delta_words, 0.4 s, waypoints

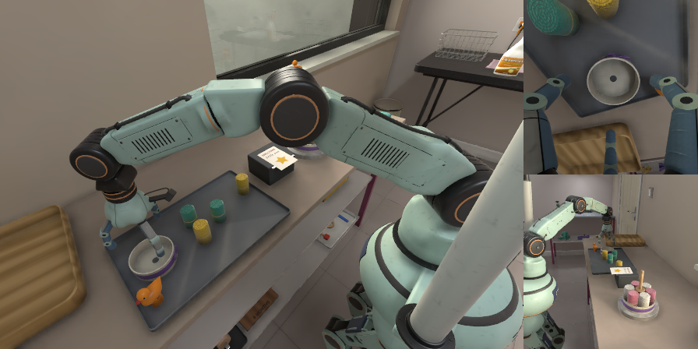R -320 482 355, -8 100 1, -14 0 -99, 124, tips 0 -70 147, 60 35 147, -61 35 147. Base. Camera 595, -3 64 77, 100 5 0

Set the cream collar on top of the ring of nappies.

R left 3 down 80 near 2 tipaway 0 open 1t500499500i500500500m500500500
